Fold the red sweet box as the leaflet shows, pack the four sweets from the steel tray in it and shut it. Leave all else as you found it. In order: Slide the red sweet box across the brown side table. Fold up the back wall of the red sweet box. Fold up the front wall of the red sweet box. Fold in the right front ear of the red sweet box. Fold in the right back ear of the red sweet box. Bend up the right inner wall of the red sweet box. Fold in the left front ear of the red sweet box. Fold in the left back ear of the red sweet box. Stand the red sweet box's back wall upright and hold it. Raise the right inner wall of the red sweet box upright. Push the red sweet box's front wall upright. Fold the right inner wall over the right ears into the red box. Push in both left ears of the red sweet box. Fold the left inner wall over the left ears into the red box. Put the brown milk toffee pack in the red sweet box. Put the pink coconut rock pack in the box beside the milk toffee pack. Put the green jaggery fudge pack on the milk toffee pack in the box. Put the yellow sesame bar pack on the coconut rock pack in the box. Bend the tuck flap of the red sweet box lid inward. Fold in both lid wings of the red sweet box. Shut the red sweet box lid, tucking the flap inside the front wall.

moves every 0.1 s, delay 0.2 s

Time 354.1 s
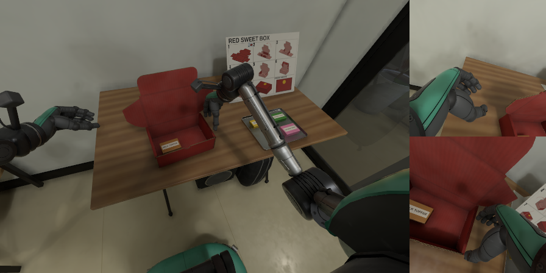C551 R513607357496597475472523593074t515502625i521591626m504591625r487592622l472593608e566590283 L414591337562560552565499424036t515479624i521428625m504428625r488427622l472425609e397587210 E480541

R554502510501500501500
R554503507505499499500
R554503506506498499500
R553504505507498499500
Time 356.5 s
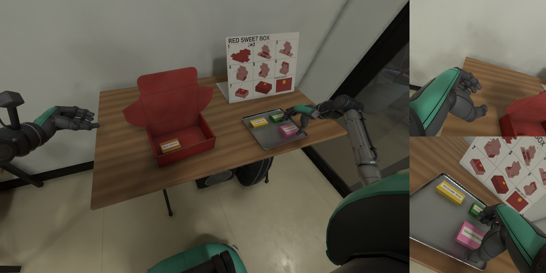C551 R598626369500600500465500594069t515504625i521588626m504588625r487589622l473587609e594585266 L414591337562560552565499424036t515479624i521428625m504428625r488427622l472425609e397587210 E480541

R500510500t500504500i500496500m500495500r500495500l500494500
Rt500504500i500496500m500495500r500495500
Rt500504500i500495500m500495500r500495500l500495500
Rt500504500i500495500m500495500r500495500l500495500
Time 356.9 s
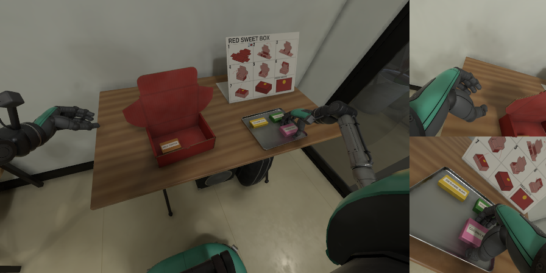C551 R598631369500600500465500594060t515508625i521583626m504582626r488583622l473580609e593585266 L414591337562560552565499424036t515479624i521428625m504428625r488427622l472425609e397587210 E480541

Rt500504500i500495500m500495500r500495500l500495500
Rt500504500i500495500m500495500r500495500l500495500
Rt500504500i500495500m500495500r500495500l500495500
Rt500505500i500495500m500494500r500495500l500495500
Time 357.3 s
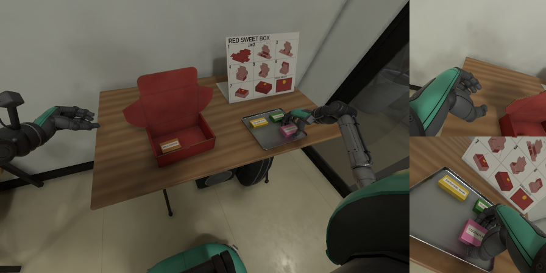C551 R598631369500600500465500594050t515512625i521578626m504577626r488577622l473574609e593585266 L414591337562560552565499424036t515479624i521428625m504428625r488427622l472425609e397587210 E480541

Rt500500499i500494500m500500499r500495500l500495500
Rt500505499i500498499m500499499r500495500l500501500
Rt500511499i500497499m500498499r500499500
Rt501518498i500495499m500496499r500498499
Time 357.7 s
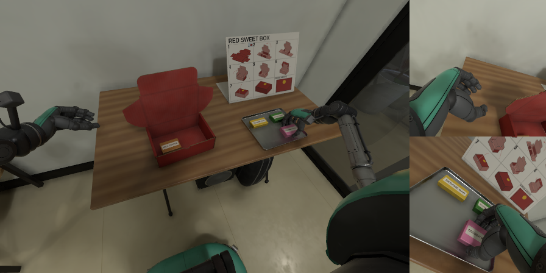C551 R598631369500600500465500594048t515511624i521573626m504575625r487573622l473569609e593585266 L414591337562560552565499424036t515479624i521428625m504428625r488427622l472425609e397587210 E480541

hold
R499488499t500517498i499492499m500495499l500499500
R498468499r500498500
R487460498t499516498
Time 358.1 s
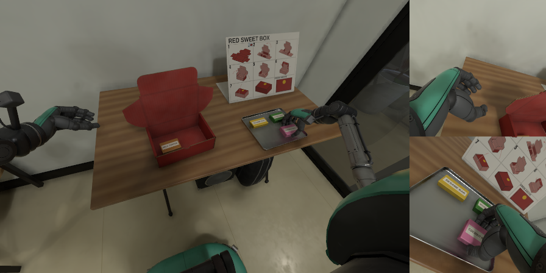C551 R598630369500600500465500594045t516514624i521575625m504574625r487574622l473571609e593585266 L414591337562560551565499424036t515479624i521428625m504428625r488427622l472425609e397587210 E480541

R467471495500499500500
R450485492
R445489492499498500500
R445490492
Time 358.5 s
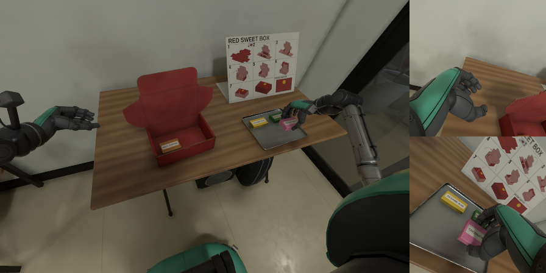C551 R587618368500600500464500593045t515514624i521575625m504574625r487574622l473570609e593586264 L414591337561560552565499424036t515479624i521428625m504428625r488427622l472425609e397587210 E480541

R445490492500498501500
R445490491500498501500e485510501
R445489492
R445489492500498500500
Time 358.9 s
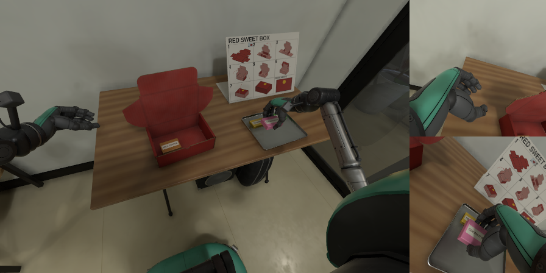C551 R565614364500600500462500592045t515514624i521575625m504574625r487574622l473570609e589589264 L414591337561560552565499424036t515479624i521428625m504428625r488427622l472425609e397587210 E480541

R445490492
R445490492500498501500
R445490492500498501500
R445491491
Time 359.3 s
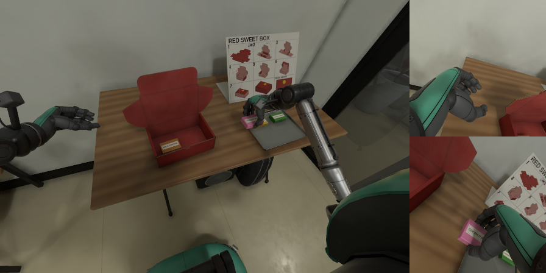C551 R542610361500600500460500592045t515514624i521575625m504574625r487574622l473570609e582592267 L414591337561560552565499424036t515479624i521428625m504428625r488427622l472425609e397587210 E480541

R446494490
R445497488t498515498i500491499m500494499r501497499
R445499487
R445499487
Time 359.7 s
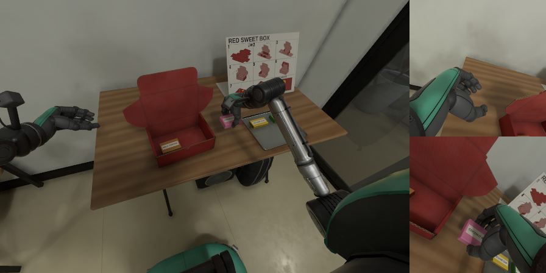C551 R520607357500600500459500591045t515514624i521575626m504574625r487574622l473570609e573594272 L414592337561560552565499424036t515479624i521428625m504428625r488427622l472425609e397587210 E480541

R446500487
R446504488
R447510488
R459511490
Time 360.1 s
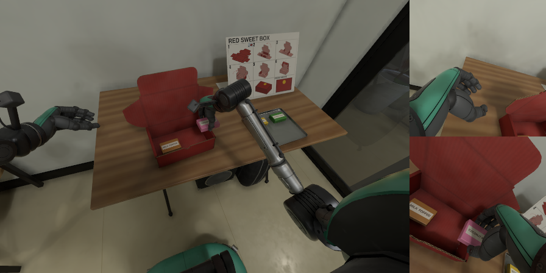C551 R498608352500600500459500591045t514514624i521574626m504574625r488574622l473570609e561596275 L414591337561560552565499424036t515479624i521428625m504428625r488427622l472425609e397587210 E480541

R479506494
hold
hold
R501500500
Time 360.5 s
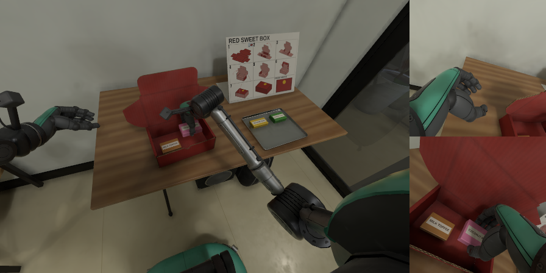C551 R487611349500600500459500591045t514514624i521574626m504574625r488574622l473570609e555597275 L414591337562560552565499424036t515479624i521428625m504428625r488427622l472425609e397587210 E480541

hold
hold
R501500500t500516498i500493499r500498500
hold
hold
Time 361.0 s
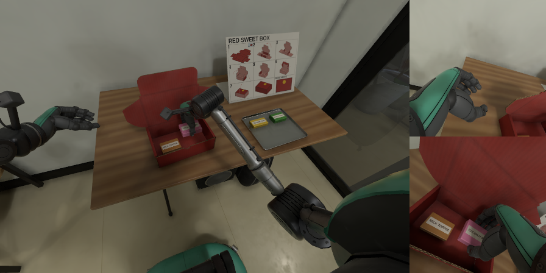C551 R487611349500600500459499591045t514514624i521574626m504574625r488574622l473570609e555597275 L414592337562560552565499424036t515479624i521428625m504428625r488427622l472425609e397587210 E480541

hold
R501517501
R502534501
R502545500
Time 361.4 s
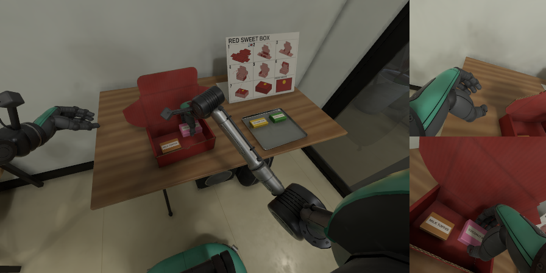C551 R487613350499600501459499591045t514514624i521574626m504574625r488574622l473570609e555597274 L414591337562560552565499424036t515479624i521428625m504428625r488427622l472425609e397587210 E480541

R501541500500500500500
R500531500
R499518499
R500508499
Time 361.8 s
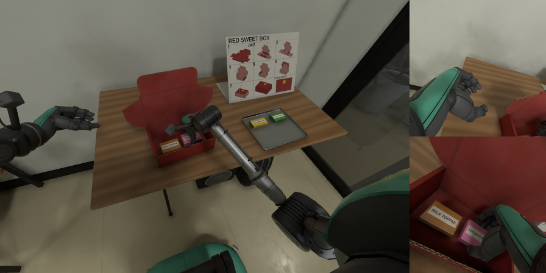C551 R488629350500600500459500591045t514514624i521574626m504574625r488574622l473570609e557599270 L414591337562560551565499424036t515479624i521428625m504428625r488427622l472425609e397587210 E480541

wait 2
R500502500t501516498i500492498r500497499
hold
R500500500500500500500
hold
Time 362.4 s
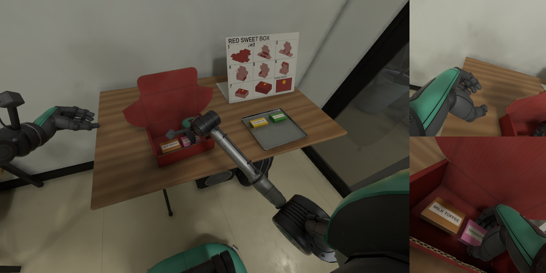C551 R488631350499600501459499591045t514514624i521574625m504574625r487574622l473570609e557599269 L414592337562560552565499424036t515479624i521428625m504428625r488427622l472425609e397587210 E480541

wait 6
Rt501511499i500495499m501496499r500499500
Rt500503500i500499500m500499500
Rt500499500i500501500m500501500r500501500l500501500
Rt500499500i500501500m500502500r500501500l500502500
Rt500498500i500502500m500502500r500502500l500503500
Rt500498500i500503500m500503500r500503500l500503500
Rt500494500i500507500m500508500r500509500l500508500
Rt500491500i500512500m500512500r500513500l500518499
R500499500t500494500r500511500
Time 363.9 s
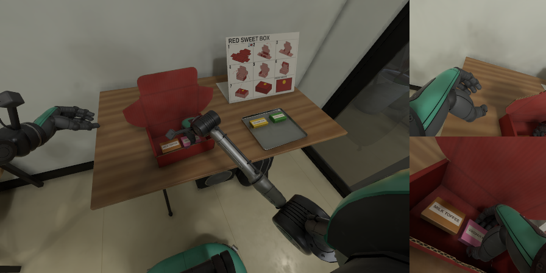C551 R488631350499600500459499591054t514510624i521578625m504578625r487578622l473575609e557599269 L414591337562560552565499424036t515479624i521428625m504428625r488427622l472425609e397587210 E480541

Rt501498500m500506500
Rl500503500
Ri500501500
R500495500
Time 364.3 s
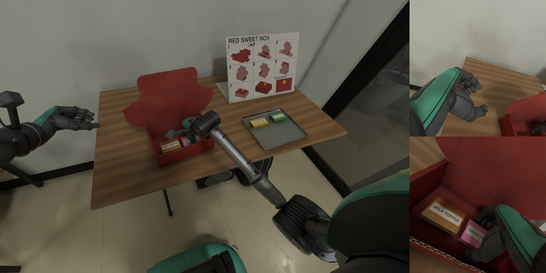C551 R488631350499600501459499591069t515504624i521588625m504588625r487589622l473591608e557599269 L414591337562560552565499424036t515479624i521428625m504428625r488427622l472425609e397587210 E480541

R500477500
R501458500499500499500
R505450501498501499500
R510455502496504499500
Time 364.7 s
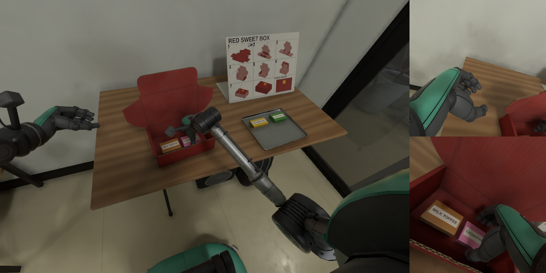C551 R488622350500600500459500591069t515505625i521589625m504589625r487589622l473591608e557598271 L414591337562560552565499424036t515479624i521428625m504428625r488427622l472425609e397587210 E480541

R522466506492508497500
R533477510488511497500
R544488514487509499500
R550495516488506503500
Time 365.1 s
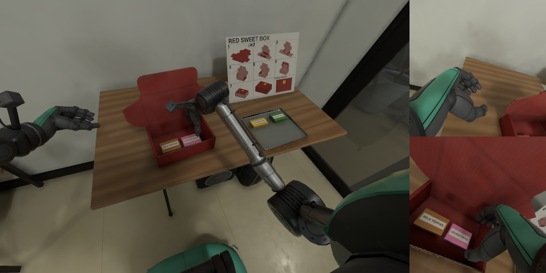C551 R496608352502600490468510594069t515505625i521589625m504589625r487589622l473591608e555595279 L414591337562560552565499424036t515479624i521428625m504428625r488427622l472425609e397587210 E480541

R553499517489503505500
R554500517490502506500
R554501518494501505500
R553502519
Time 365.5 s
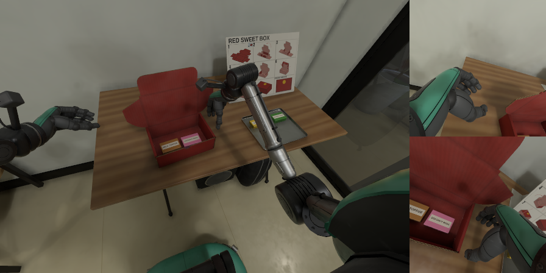C551 R516607358496597474473523593069t515505625i521589625m504589625r487589622l473591608e561592282 L414591337562560552565499424036t515479624i521428625m504428625r488427622l472425609e397587210 E480541

R552503520502499500500
R551503521505498499500
R551503521507498498500
R550504521507498498500
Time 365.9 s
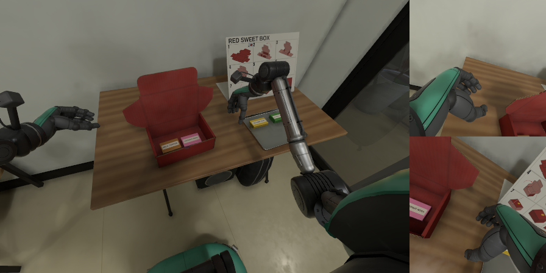C551 R537608366494597475471522593069t515505625i521589625m504589625r487589622l473591608e570589282 L414591337562560552565499424036t515479624i521428625m504428625r488427622l472425609e397587210 E480541

R550504521507498499500
R550504521507498499500
R551504521508499498500
R551504521508499498500
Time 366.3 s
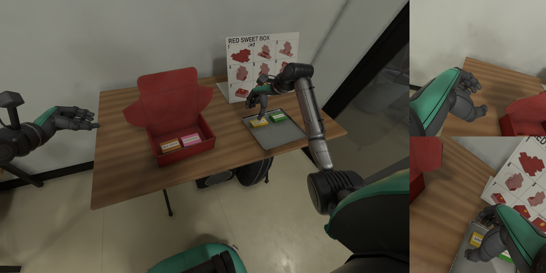C551 R558610375496599484469514594069t515505625i521589625m504589625r487589622l473591608e578586282 L414591337562560552565499424036t515479624i521428625m504428625r488427622l472425609e397587210 E480541

R550504520507498498500
R550504521507498498500
R550504521507498498500
R545509519507499499500
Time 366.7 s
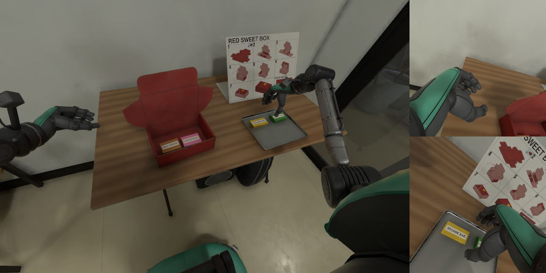C551 R579612384499600494466506594069t515505625i521589625m504589625r487589622l473591608e583581285 L414591337562560552565499424036t515479624i521428625m504428625r488427622l472425609e397587210 E480541

R528526512
R510540504502500499500
R499532500
hold
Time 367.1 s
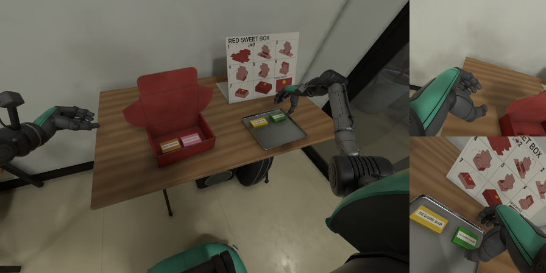C551 R591621390499600500465500594069t515505625i521589625m504589625r487589622l472591608e584578287 L414591337561560552565499424036t515479624i521428625m504428625r488427622l472425609e397587210 E480541

hold
hold
hold
hold
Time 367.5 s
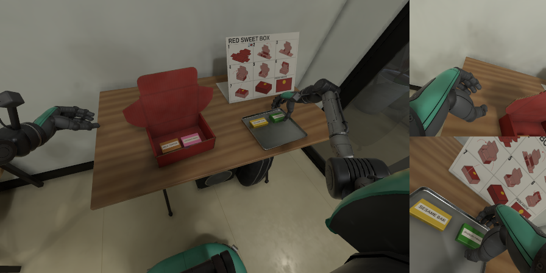C551 R591624390500600500465500594069t515505625i521589625m504589625r487589622l472591608e583579287 L414591337562560552565499424036t515479624i521428625m504428625r488427622l472425609e397587210 E480541

hold
R499499500
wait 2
R500501500i500499500m500499500l500499500
R501506499t500505500i500495500m500495500r500495500l500494501
R502512498
R502516498i500495500m500495500l500494500
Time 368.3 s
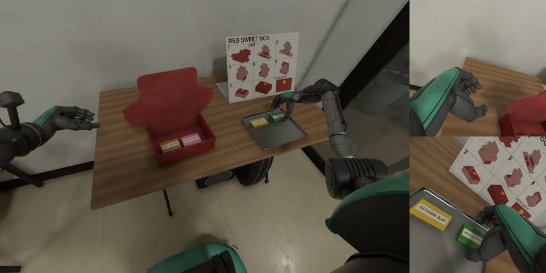C551 R591625390500600500465500594067t515505625i521587625m504587625r487588622l473589609e583579287 L414591337562560552565499424036t515479624i521428625m504428625r488427622l472425609e397587210 E480541

R501515499t500504500i500495500m500495500r500495500l500496500
R500510500t500504500i500495500m500495500r500495500l500496500
Rt500504500i500495500m500495500r500495500l500495500
Rt500504500i500495500m500495500r500495500
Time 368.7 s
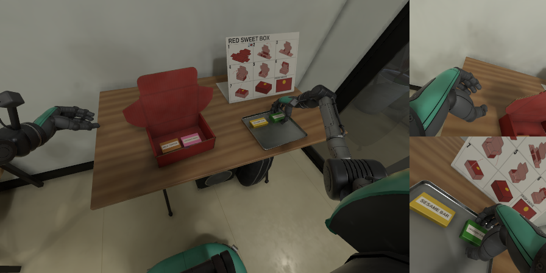C551 R591631389500600500465500594055t515511625i521581625m504581626r487581622l473582609e582579287 L414591337562560551565499424036t515479624i521428625m504428625r488427622l472425609e397587210 E480541

Rt500504500i500495500m500495500r500495500l500496500
Rt500504500i500495500m500494500r500495500l500495500
Rt500504500i500495500m500494500r500495500
Rt500504500i500495500m500494500r500495500l500496500
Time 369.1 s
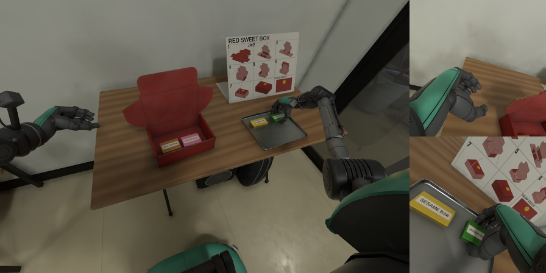C551 R591631389500600500465500594044t515515625i521575625m504575626r487576622l473577609e582579287 L414591337562560552565499424036t515479624i521428625m504428625r488427622l472425609e397587210 E480541

Rt499500500i500498500m500500499r500494500l500495500
Rt500506499i500498499m500499499r500495500l500495500
Rt500513498i500496499m500498499r500498499
Rt500518497i500494499m500496499r500498499
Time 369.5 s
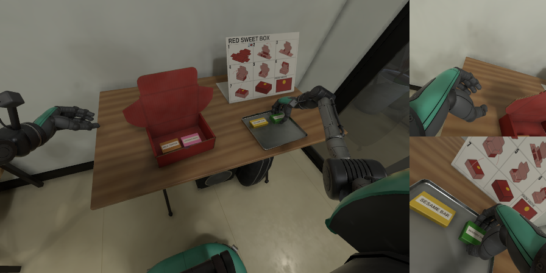C551 R591631389500600500465500594042t516515625i521572625m504572625r487571622l473571609e582579287 L414591337562560552565499424036t515479624i521428625m504428625r488427622l472425609e397587210 E480541

Rt500516497
Ri500492499m500494499l500498500
R499488500
R499468499t499514498i500491498l500499500
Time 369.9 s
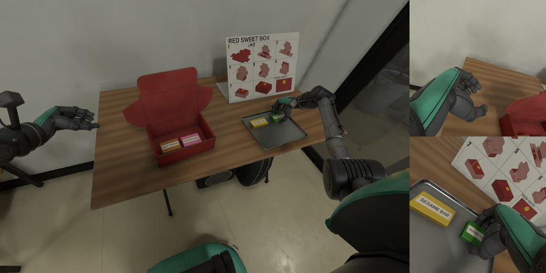C551 R591631389500600500465500594039t516518624i521572625m504572625r487571622l473569609e582579287 L414591337562560552565499424036t515479624i521428625m504428625r488427622l472425609e397587210 E480541

R489460494
R471471485500499500500
R456486478500498500500e493521480 L500500499
R451490477
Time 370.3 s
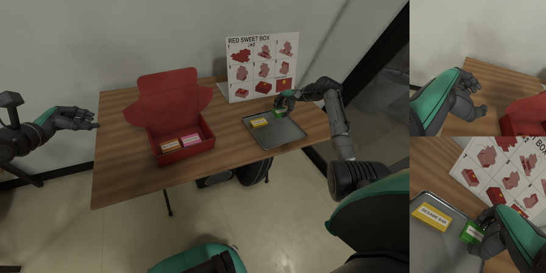C551 R586619387500600500465500594039t516517624i521571625m503571625r487571622l473568609e584581283 L414591337562560552565499424036t515479624i521428625m504428625r488427622l472425609e397587210 E480541

R451490477499498501500
R451490476499498501500
R451490476
R451491476500498500500
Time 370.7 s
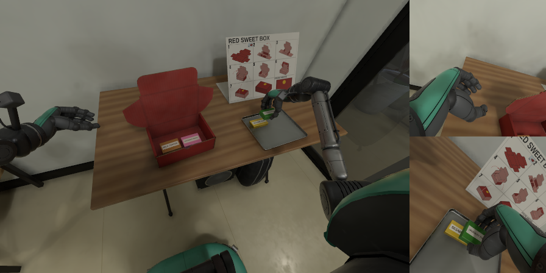C551 R567615377500600500463500593039t516517624i521571625m503571625r487571622l473568609e581589275 L414592336562560551565499424036t515479624i521428625m504428625r488427622l472425609e397587210 E480541

R451490477
R451490477499498500500
R451490476499498501500
R452490476
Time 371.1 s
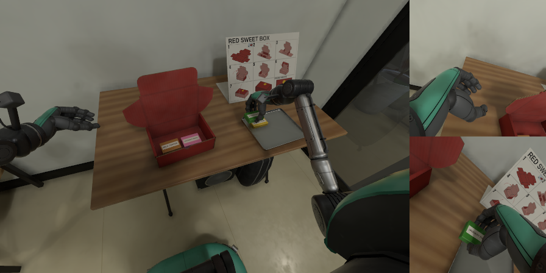C551 R547611368500600500461500592039t516517624i521571625m503571625r487571622l473568609e576593271 L414592336562560551565499424036t515479624i521428625m504428625r488427622l472425609e397587210 E480541

R451492478500498500500
R449494482e478507501
R447497486
R447499487499500501500
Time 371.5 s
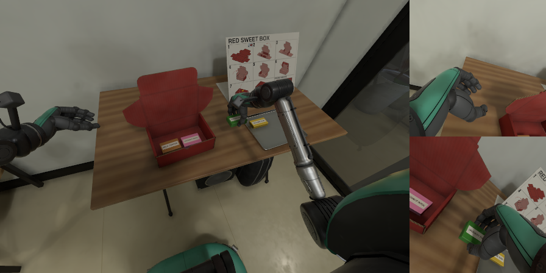C551 R527608359500600501459500591039t516517624i521571625m503571625r487571622l473568609e570596269 L414592337561560552565499424036t515479624i521428625m504428625r488427622l472425609e397587210 E480541

R447500488
R447499487
R447500487
R447502485t499516497i499493499r501498500e478500507
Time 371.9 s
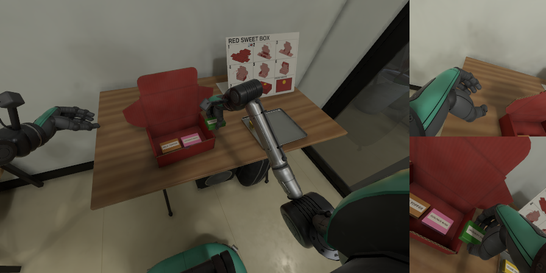C551 R505607354500600500459500591039t516517624i521571625m503571625r487571622l473568609e559598271 L414592336561560552565499424036t515479624i521428625m504428625r488427622l472425609e397587210 E480541

R448504483e485497510
R449505481e490494513
R449505481e490492515
R449506480e486492515
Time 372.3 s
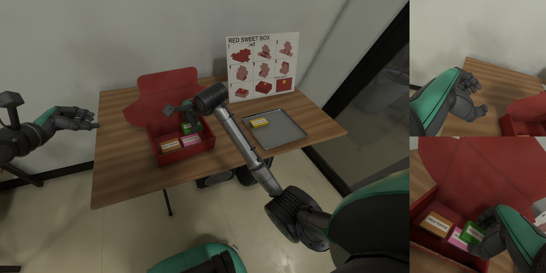C551 R484609347500600500459500591039t515517624i520572625m503571626r488571622l473568609e552597275 L414591336562560552565499424036t515479624i521428625m504428625r488427622l472425609e397587210 E480541

R460505484e487493512
R479502492e493496507
hold
R502500500
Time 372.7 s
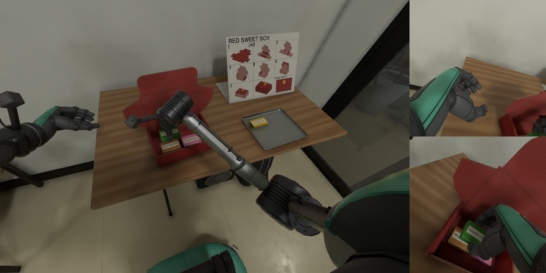C551 R468611341500600500459500591039t515517624i520572625m503571626r488571622l473568609e548594280 L414592336562560552565499424036t515479624i521428625m504428625r488427622l472425609e398587210 E480541

hold
R500502500
R499512500
R499523499
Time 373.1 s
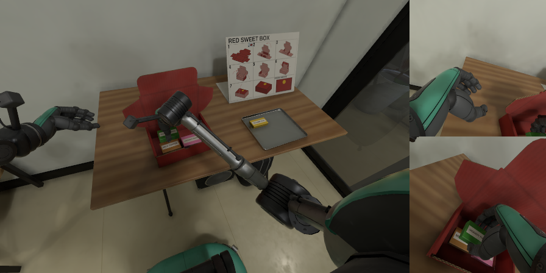C551 R468611341499600500459500591039t515517624i520572625m503571626r488571622l473568609e548594280 L414592336562560552565499424036t515479624i521428625m504428625r488427622l472425609e397587210 E480541

R500530499
R500530500
R500524500
R501516499
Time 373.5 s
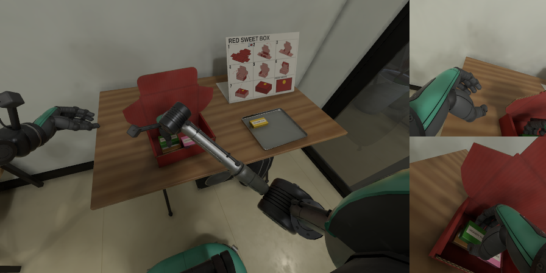C551 R468622341500600500459500591039t515517624i520572625m503571626r488571622l473568609e549596277 L414592336562560551565499424036t515479624i521428625m504428625r488427622l472425609e397587210 E480541

R501507500
hold
R500501500
hold
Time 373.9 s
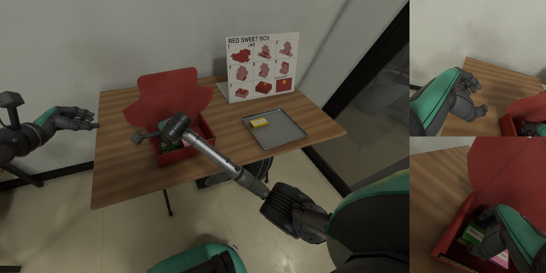C551 R468626341499600500459500591039t515517624i520571625m503571625r488571622l473568609e550597276 L414592336562560552565499424036t515479624i521428625m504428625r488427622l472425609e397587210 E480541

hold
Rt500508499i500496499m501497499r500499500
Rt500501500i500500501m500499500r500500501
Rt500499500i500501500m500501500r500501500l500501500
Rt500499500i500502500m500502500r500502500l500502500
Rt500498500i500502499m500503500r500503499l500503500
Rt500498500i500503500m500503500r500503500l500504500
Rt500492500i500509500m500510500r500511500l500513500
Rt500491500i500512500m500512500r500513500l500517500
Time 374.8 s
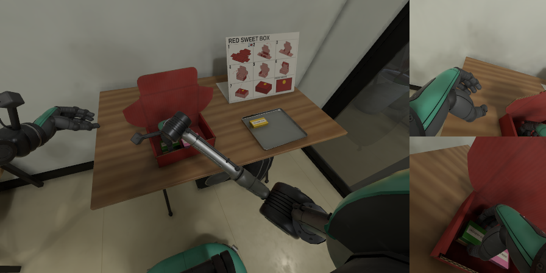C551 R468626341500600500459500591045t515514624i520574625m504574626r488574622l473570609e550597276 L414592336562560551565499424036t515479624i521428625m504428625r488427622l472425609e397587210 E480541

Rt500494500
Rt500498500r500505499
Rl500502500
Rt500501500i501500500
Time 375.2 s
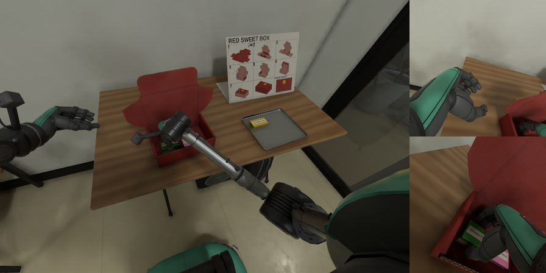C551 R468626341499600500459500591064t515506624i520586625m504586626r488586622l473587609e550597276 L414592336562560552565499424036t515479624i521428625m504428625r488427622l472425609e397587210 E480541

R500488499
R500468499
R507457503499501499500
R520463508497503499500
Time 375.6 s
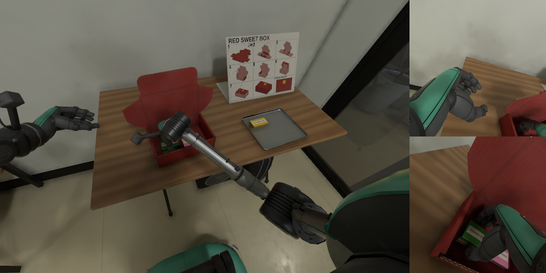C551 R468623341499600500459500591064t515507624i521586625m504586626r488587621l473589609e549596277 L414592336562560551565499424036t515479624i521428625m504428625r488427622l472425609e397587210 E480541

R534476513495505498500
R543484517494506498500
R548488519493507497500
R550490520493507497500
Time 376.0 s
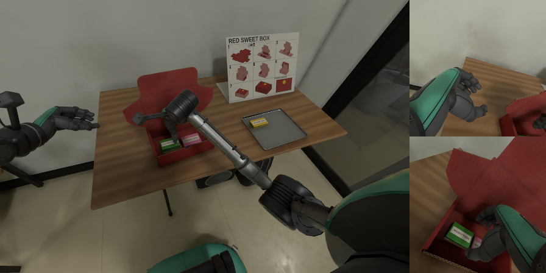C551 R477610344501600495464505593064t515507624i521586625m504586626r488587621l473589609e552594281 L414592336562560552565499424036t515479624i521428625m504428625r488427622l472425609e397587210 E480541

R550492519492506499500
R551496519492504502500e525493504
R552500518491502504500
R553501517491502505500
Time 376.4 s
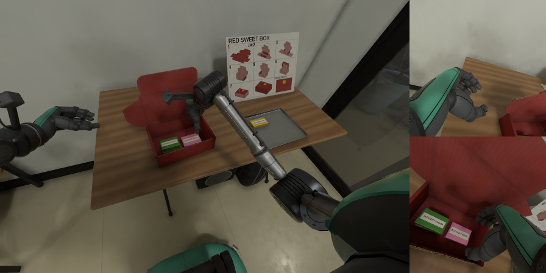C551 R497606352502599485472515595064t515507624i521586625m504586626r488587621l473589609e560591283 L414592336562560552565499424036t515479624i521428625m504428625r488427622l472425609e397587210 E480541

R553501517492501505500
R552500518494501505500
R551502519499500503500
R549504520505499500500
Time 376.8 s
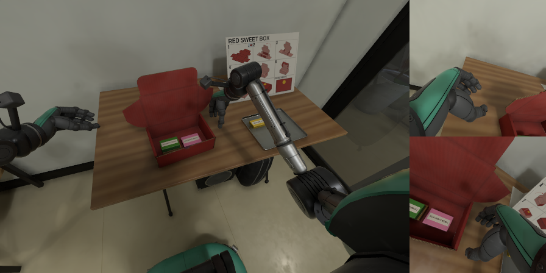C551 R518607358495596473472524593064t515507624i521586625m504586626r488587621l473589609e569588284 L414592336562560551565499424036t515479624i521428625m504428625r488427622l472425609e397587210 E480541

R548506520509497498500
R548506521511497497500
R548506521511497497500
R548506521511497498500
